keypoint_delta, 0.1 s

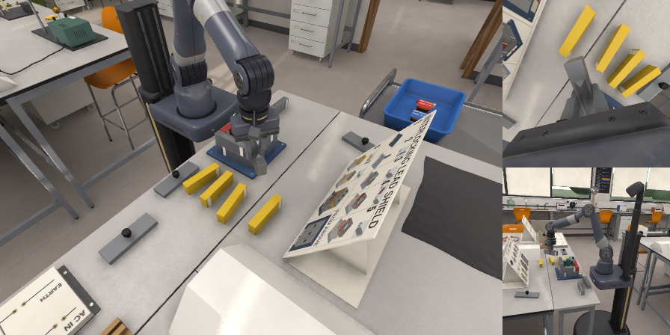R -2 494 527, 0 100 0, -96 0 -28, 25. Base. Camera 644, -2 72 70, 100 3 0

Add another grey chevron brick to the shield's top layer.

R480475541473499499525499505 B500500500
